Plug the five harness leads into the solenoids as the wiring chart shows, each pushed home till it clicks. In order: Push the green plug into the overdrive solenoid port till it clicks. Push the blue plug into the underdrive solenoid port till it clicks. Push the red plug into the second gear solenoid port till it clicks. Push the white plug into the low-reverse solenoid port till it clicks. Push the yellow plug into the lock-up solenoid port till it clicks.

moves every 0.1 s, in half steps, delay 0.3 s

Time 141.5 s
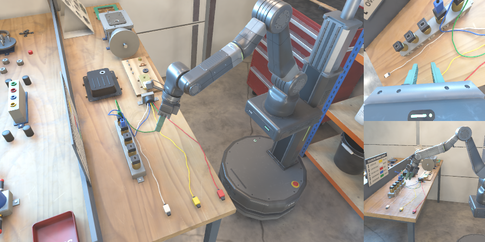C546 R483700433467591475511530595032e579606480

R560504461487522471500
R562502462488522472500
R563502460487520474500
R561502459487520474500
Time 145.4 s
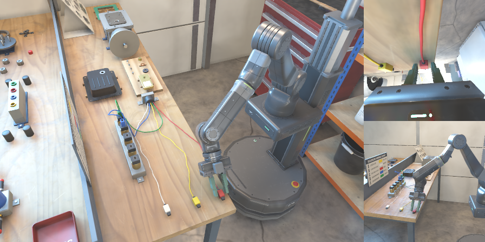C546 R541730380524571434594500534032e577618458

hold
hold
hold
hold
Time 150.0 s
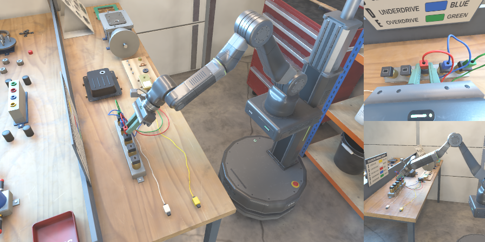C546 R450704435435571474462500593019e565616475

R502506501
R501510503
R502510501
R502512501
R502514501
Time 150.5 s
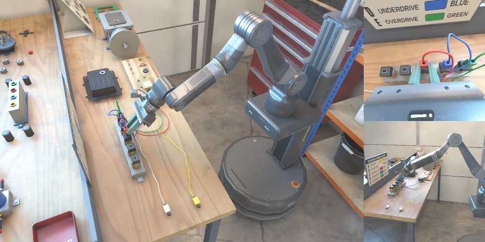C546 R450705435435571474462500593019e565617475

R502520501
R502524501
R499526502
R499532502
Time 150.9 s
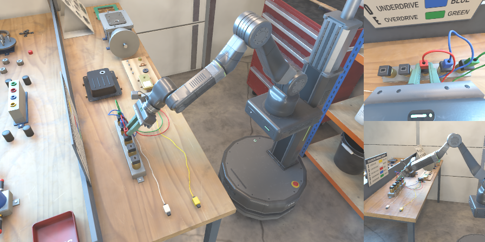C546 R450707435434570473462500593019e564617475

hold
hold
R501514503
R501504503
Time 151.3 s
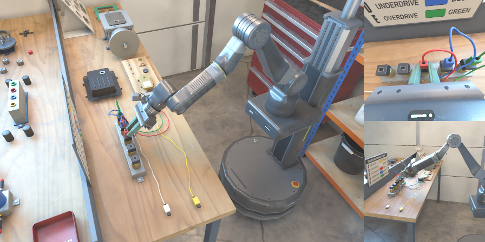C546 R450709435433569473462500592019e563618475

R502502501
R502500501
hold
hold
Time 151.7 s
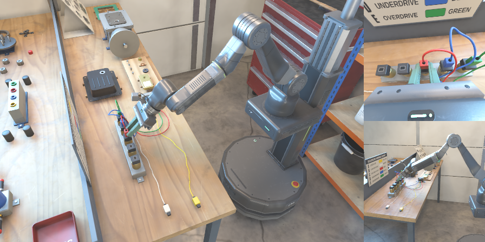C546 R450709435434570473462500593019e563618475

R501500503499500497513
hold
hold
hold
hold
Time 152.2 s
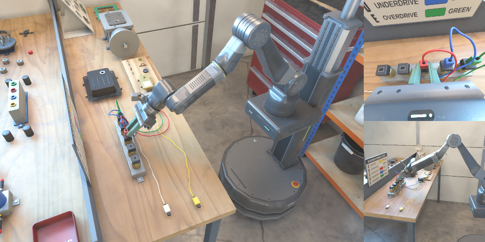C546 R450709435435571473462500593019e563618475

hold
R503498499
hold
hold
hold
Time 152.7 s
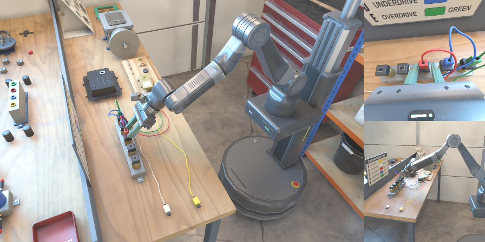C546 R450709435435571473462500593032e563618475

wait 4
R518482506
R532466512500502500500
R540460507496510491500
R540466495490518478500
R540474479488520472500
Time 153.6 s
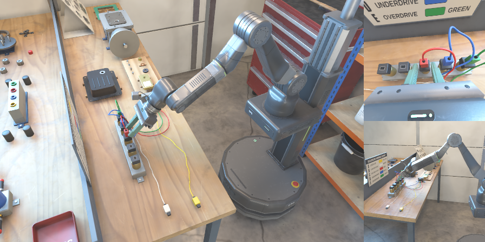C546 R453707436435571473462500593032e564617475

R537484468489520471500
R533492459488522470500
R529496454488522470500
R525498452489522471500
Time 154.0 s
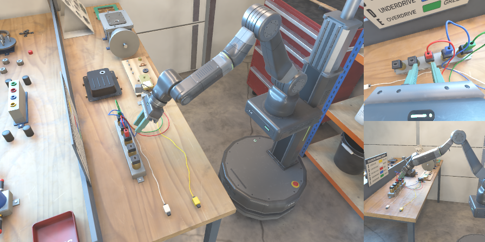C546 R461700433444579476475512596032e571612476

R524502451489522471500
R524504451488522470500
R524502451488522470500
R524504451487522471500
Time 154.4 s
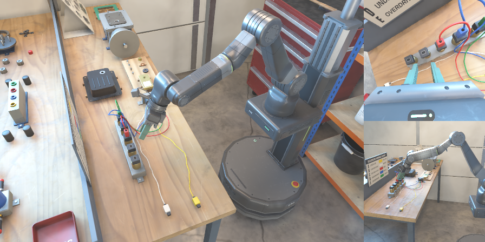C546 R467700423459588477496523597032e570614472

R523504453488520472500
R523502453489520471500
R522504450488522470500
R522504450487522471500
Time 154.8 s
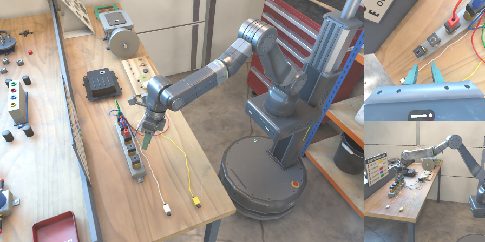C546 R472701412475593474519531593032e567619467

R523504453487522471500
R523506453487522471500
R523508453488522470500
R523510453489522471500
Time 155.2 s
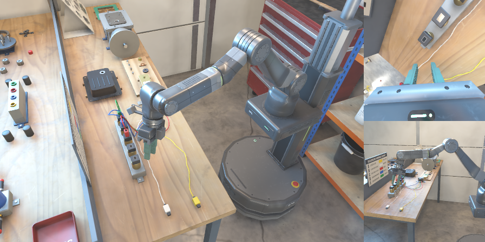C546 R476702401492594468541532585032e563626462

R522512455488522472500
R522514455487520471500
R521518456487520471500
R520522458488522470500
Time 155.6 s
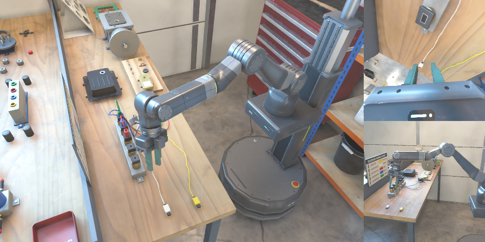C546 R481704390506592460561528574032e559633458

R520526458488522470500
R518532464487522471500
R516536468487522471500
R513538473488522472500
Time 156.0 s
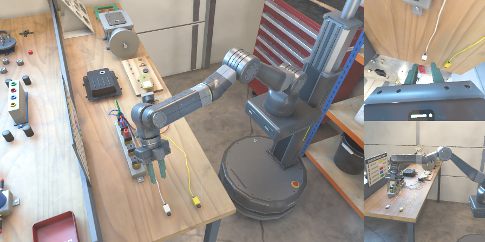C546 R485709380519585450578518560032e555640455

R511540477489520475500
R511534481492514482500
R511528485494508490500
R508514491
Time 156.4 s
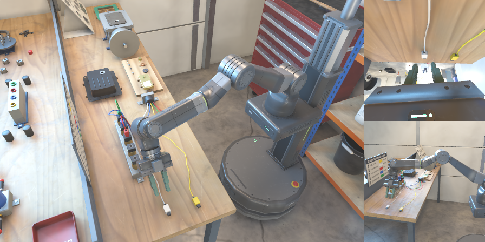C546 R488718373527575439589505545032e552646453

R504502498500500500500
hold
hold
hold
